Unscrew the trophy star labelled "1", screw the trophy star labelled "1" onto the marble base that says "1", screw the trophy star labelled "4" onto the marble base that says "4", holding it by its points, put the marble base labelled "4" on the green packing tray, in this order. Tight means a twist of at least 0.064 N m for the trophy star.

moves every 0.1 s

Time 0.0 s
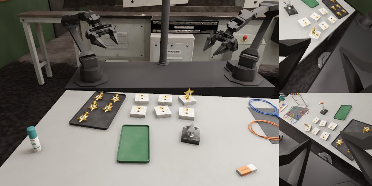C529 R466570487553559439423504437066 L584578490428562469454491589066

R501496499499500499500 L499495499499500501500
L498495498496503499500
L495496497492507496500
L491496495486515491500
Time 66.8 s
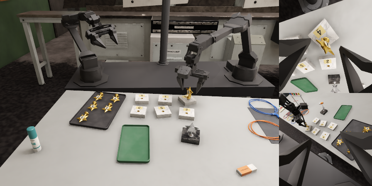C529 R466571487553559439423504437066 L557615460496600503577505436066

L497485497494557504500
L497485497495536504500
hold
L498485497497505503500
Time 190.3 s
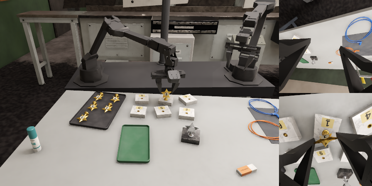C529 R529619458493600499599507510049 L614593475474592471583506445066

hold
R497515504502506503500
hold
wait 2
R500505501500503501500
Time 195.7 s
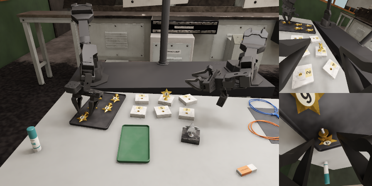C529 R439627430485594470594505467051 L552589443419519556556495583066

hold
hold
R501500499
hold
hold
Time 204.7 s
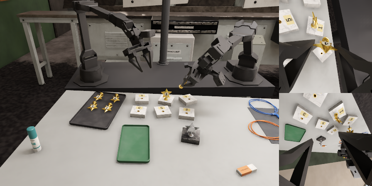C529 R504589460535586464567504574059 L551602458462582542543475587049

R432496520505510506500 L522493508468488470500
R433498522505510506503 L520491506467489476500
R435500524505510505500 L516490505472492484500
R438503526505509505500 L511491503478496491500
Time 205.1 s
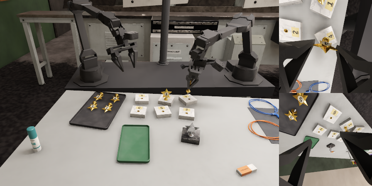C529 R484591466524591467574504567065 L557607460489599511525492596049

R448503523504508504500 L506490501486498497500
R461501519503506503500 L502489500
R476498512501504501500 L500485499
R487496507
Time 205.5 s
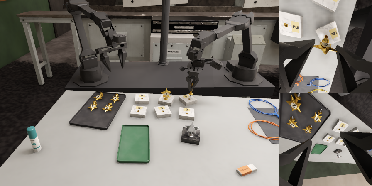C529 R471593473517594471578505562065 L559611460495600502524499597048

hold
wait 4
L498484500497500503500
L497489500498500502500
L496495500498500501500
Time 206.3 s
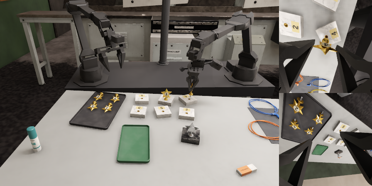C529 R470594473517594471579505562065 L559611460495600502524499597048

L495501499499500501500
L494504499499500500500
L494506499
L496506500500500500500
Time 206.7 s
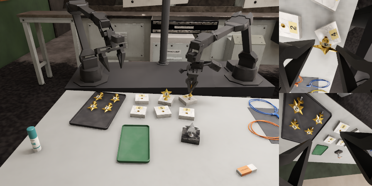C529 R470594473517594471579505562065 L559614461496600503524498597048

L497506500500500500500
L498505500
L498505501
L498505501500500500500
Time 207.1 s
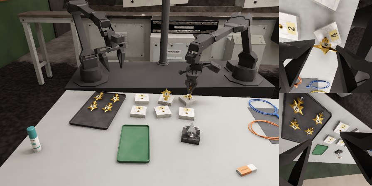C529 R470594473517594471579505561065 L558615461497600503524498597048

R498493500
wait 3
L501506502501500499500
L501509502501504498500
L502509502501523499500
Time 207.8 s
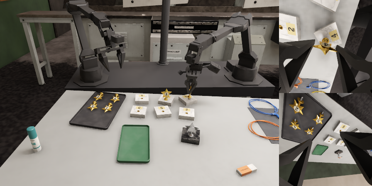C529 R469594473517594471579505561065 L558615461496600503524498597048

L502509502500546499500
L502509502500562500500
L502509502499568500500
L502509502499570500500
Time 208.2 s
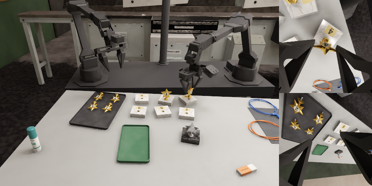C529 R469594473517594472579505561065 L558615461497600503580501559048

L502509502499570500500
L502509501499570500500
L501509501499570500500
L501510501499571500500
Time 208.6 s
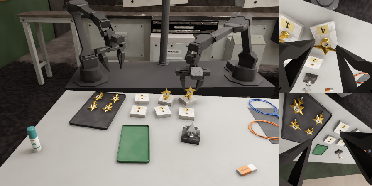C529 R469594473517594472579505561065 L558615461497600502599504483048

L501510501499571500500
L501510501500570500500
L501509501500570500500
L501509502500570501500
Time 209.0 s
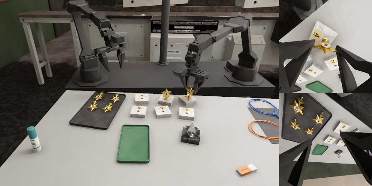C529 R469594473517594472579505561065 L559616461497600503556504417048

L501509502500570501500
L500509502500570501500
L500509502500570501500
L500509502500570501500
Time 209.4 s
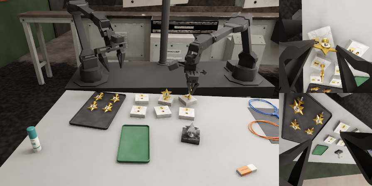C529 R469594473517594472579505561065 L559616461497600502479502402048

L500509502500569501500
L500508503500570501500
L501508503500570501500
L501508503500570501500
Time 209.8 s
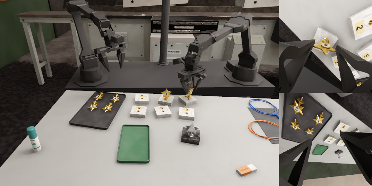C529 R469594473517594472579505561065 L559616460497600502421499439048

L501508504500570501500
L501508504500570500500
L502508504500570500500
L502507504500570500500
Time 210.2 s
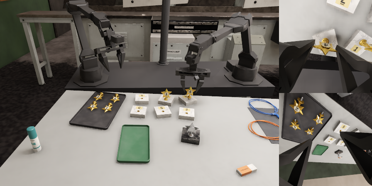C529 R469594473517594472579505561065 L558616460497600502403496524048

L501505503499566501500
L498494500497548502500
L495483498496526505518
L494481498496510505500
